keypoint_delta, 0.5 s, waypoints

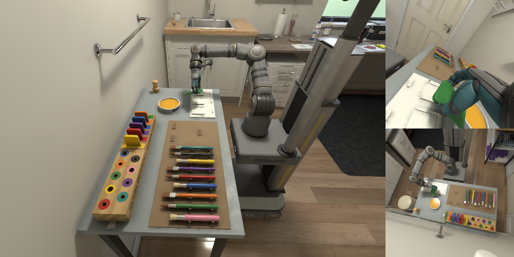R 34 484 860, 15 95 -28, -32 -22 -92, 51, tips 13 8 105, 20 72 105, 6 72 105. Base. Camera 577, 1 66 75, 100 -1 0

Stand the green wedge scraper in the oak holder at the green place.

R386503498546441376512435436t501516498i500493500m500490499 B500500500
